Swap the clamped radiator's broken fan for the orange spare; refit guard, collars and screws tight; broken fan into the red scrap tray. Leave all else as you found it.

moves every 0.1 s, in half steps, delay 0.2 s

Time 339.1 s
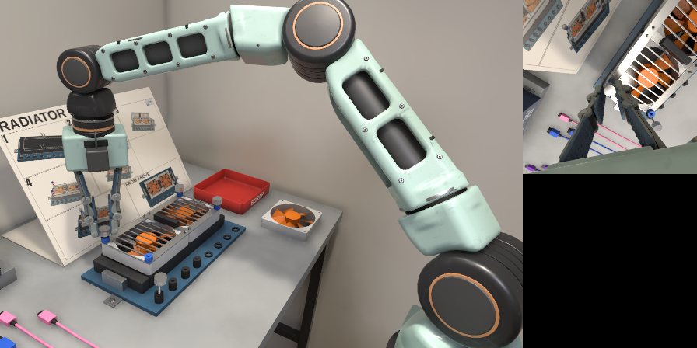C524 R433598405500600501587500550019e518510389

R500494500500394500500
R500494500500436500500
R500494500500478500500
hold
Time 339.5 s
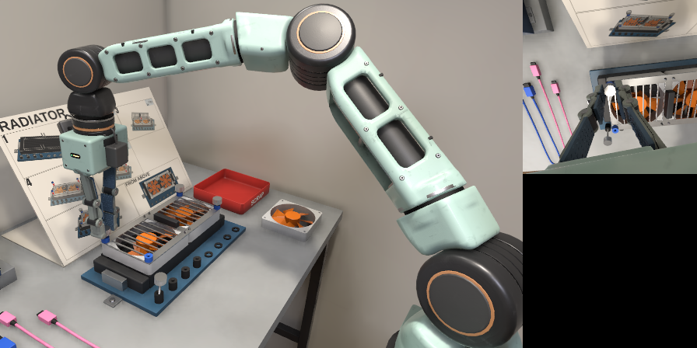C524 R433598405499600501526499597019e519513394

hold
R500494500500510500510
R500494500500524500500
R502498499500558500500
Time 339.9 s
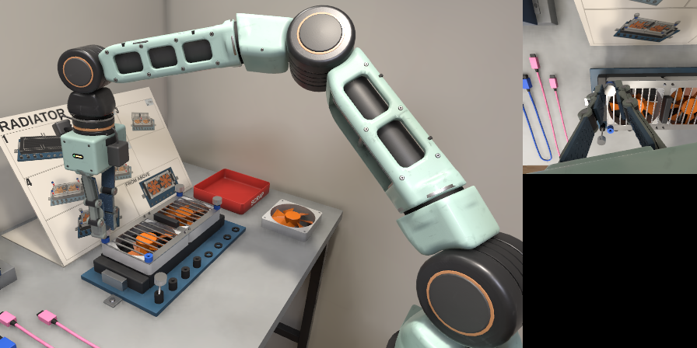C524 R433598405500600501522499597019e519513394

R501504497500594500500
R501504497500610500500e493488481
R500502500500610500500
R500502500500610500500
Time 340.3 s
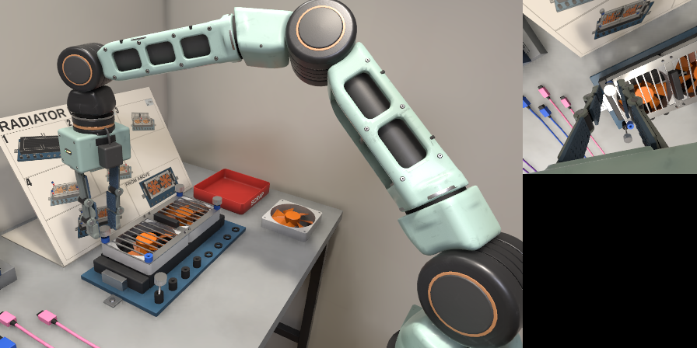C524 R433598405499600501569500573029e518511391

R500500500500612500500
R500500500500612500500
R500500500500612500500
R500502500500610500500
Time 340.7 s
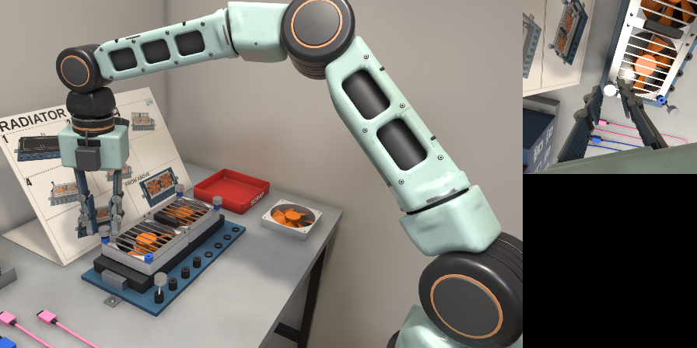C524 R433598405499600501600501496029e517509387

R500502500500612500500
R500502500500612500500
R500500500500602500500
R500500500500562500500
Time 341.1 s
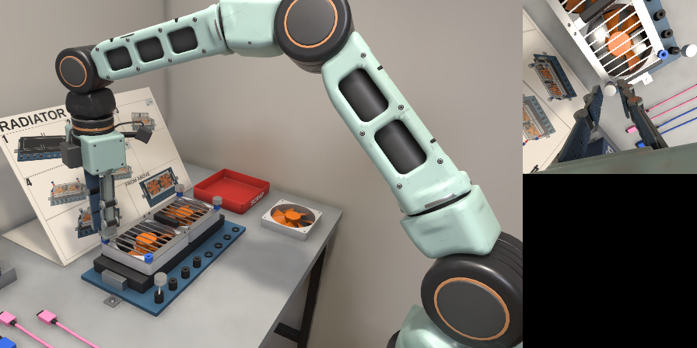C524 R433598405500600501563501423029e515506381

R500500500500522500500
hold
hold
R500500500500492500482
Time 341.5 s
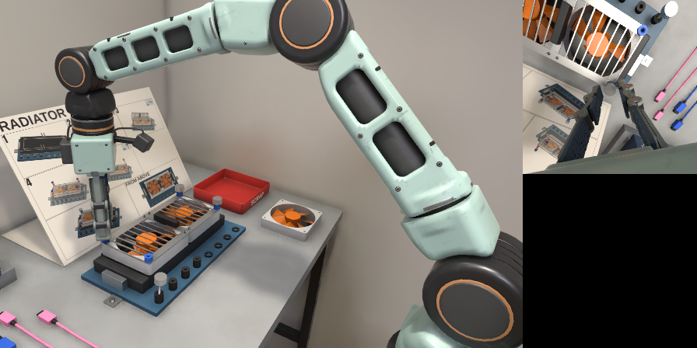C524 R433598405500600501529501404029e513506378

R500500500500478500500
R502500499500442500500
R502498499500406500500
R500498500500390500500
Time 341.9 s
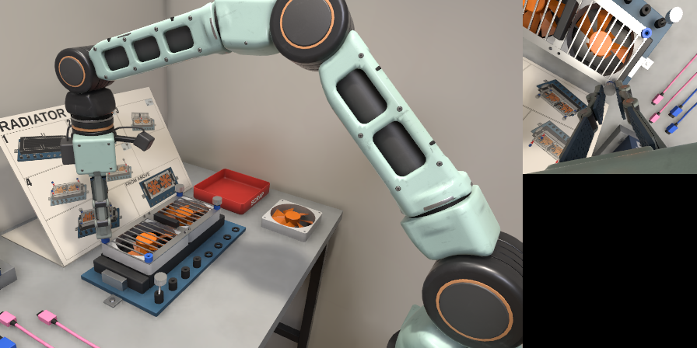C524 R432598405500600501541501409020e513506379

R500498500500390500500e511510530
R500500500500390500500
R501500502500390500500
R500498500500390500500
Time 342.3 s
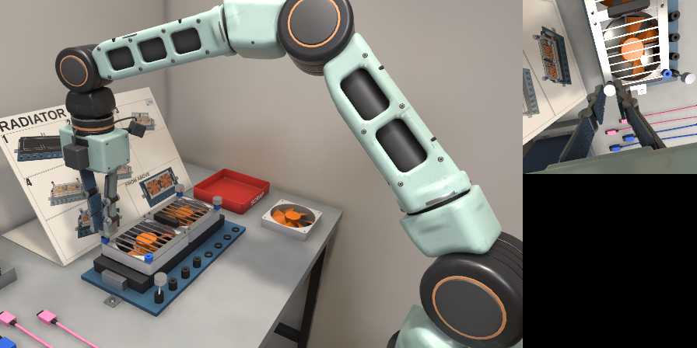C524 R433598405500600501595501468019e516507384

R500498500500390500500
R500500500500390500500
R500500500500388500500
R500500500500390500500
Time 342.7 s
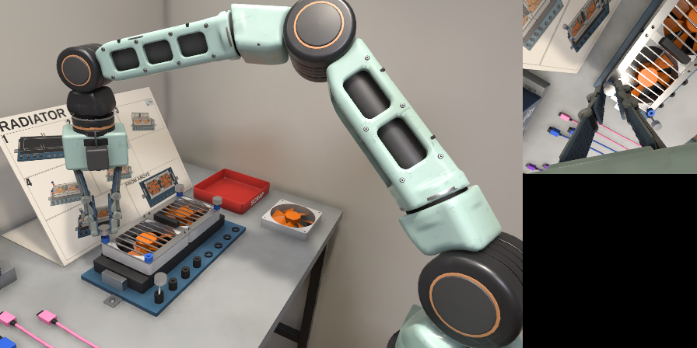C524 R433598405499600501587500550019e518510389

R500498500500398500500
R500498500500436500500
R500500500
R500500500
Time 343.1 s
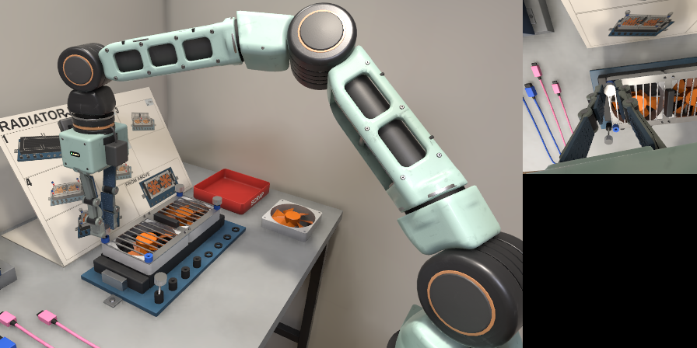C524 R433598405499600501527499596019e519513394

hold
R500496500500504500500
R500478500500522500500
R500458500500544500500
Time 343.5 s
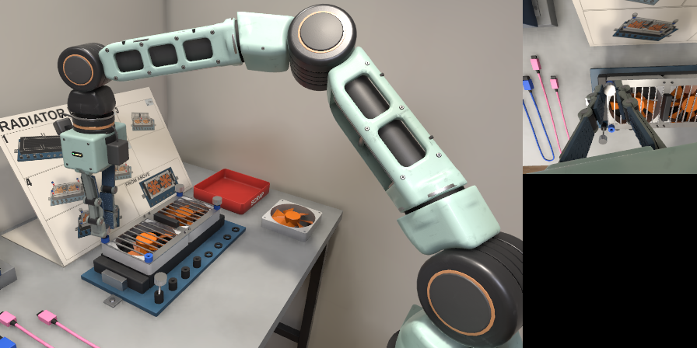C524 R433598405499600501524499597019e519513394

R500450500500552500500
R504454499500552500500
R515470494500550500500
R530484489500548500500
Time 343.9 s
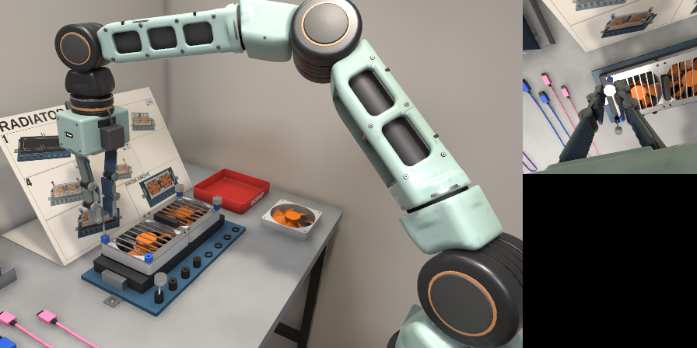C524 R433589405499600501553500585019e519510391

R554494480501564502500
R579498470501584504500
R592498466500596504500e580428446
R594500465498602505500
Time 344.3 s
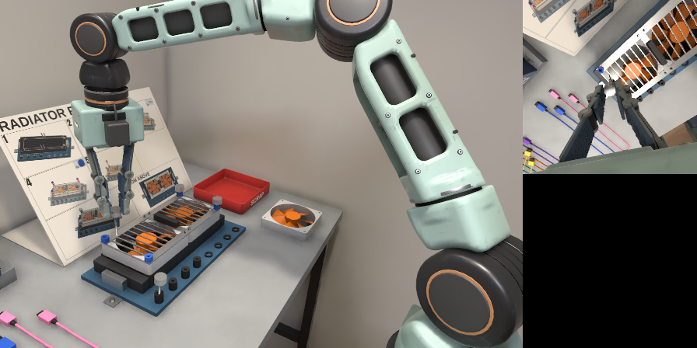C524 R442586401498600502585501552019e526501386

R588500467497596503500
R577500471497584503500
R556510479496562501500
R536520489496540501500
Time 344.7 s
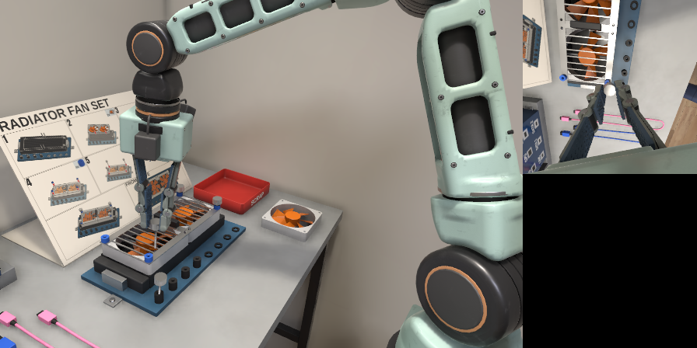C524 R461586394494600504598506482019e543487371

R516538496498522501500
R506550498500510500500
R499552498
R498542501
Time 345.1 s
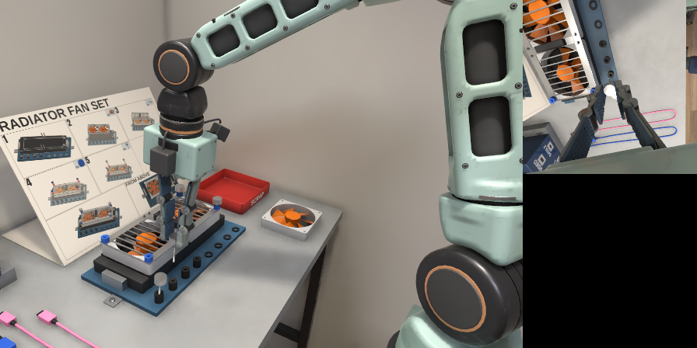C524 R468592391494600504589507456019e548483364

R500524500
hold
hold
hold
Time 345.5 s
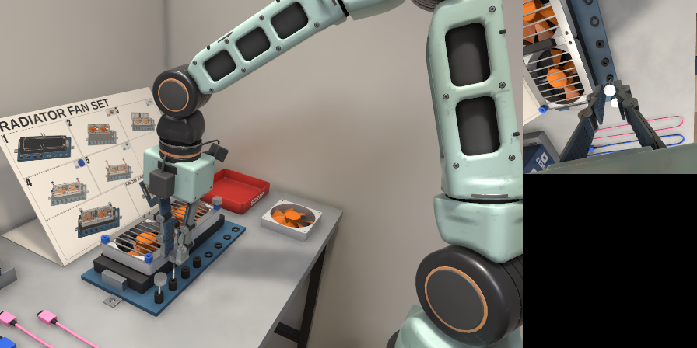C524 R468600391494600504589507455019e545485368

R497506499
R496514500
R498518501
R498520501
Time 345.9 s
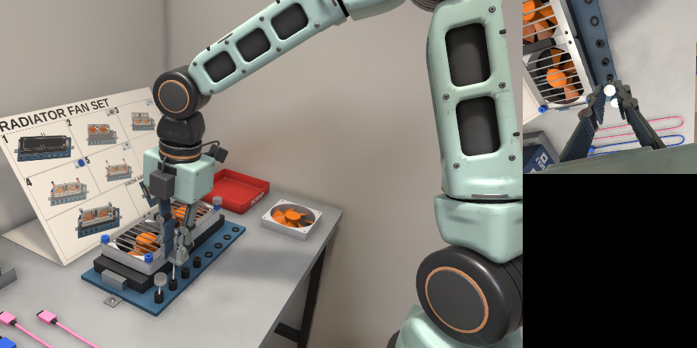C524 R468601391494600504589507456019e544485368

R500518500
R500516500
R500510500
hold
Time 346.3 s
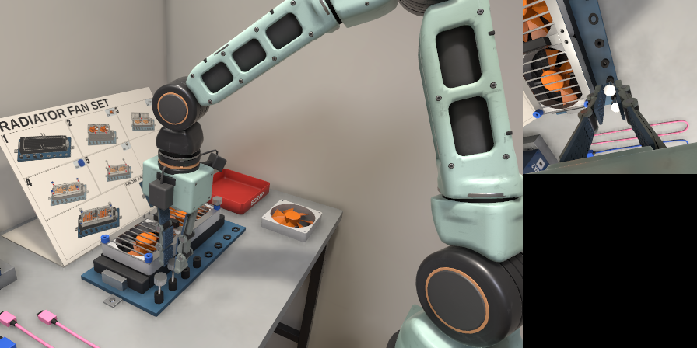C524 R468605391494600504589507455019e542486370

hold
R500500500500500500510
hold
hold
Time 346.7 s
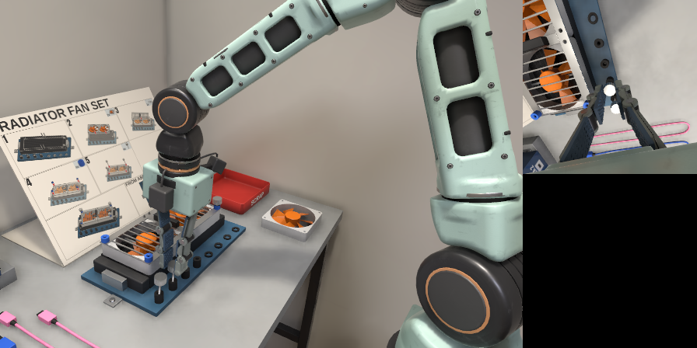C524 R467606391494600504589507455019e542487371

hold
R500496500
R500476500499500496500
R500454500496500495500
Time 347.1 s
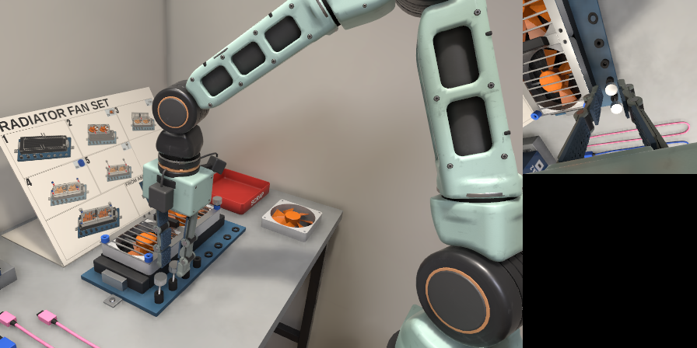C524 R467605391494600504589507455029e542487371

R499448503496502495500
R498452507497508493500
R497466520498524494500
R494482536497544499500
